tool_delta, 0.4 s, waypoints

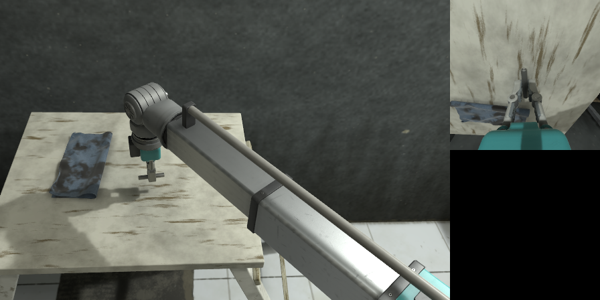R -117 752 735, 1 100 0, 23 0 -97, 8. Camera 1524, 4 67 74, 100 -6 0

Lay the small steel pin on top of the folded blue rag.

R373409498500500500492
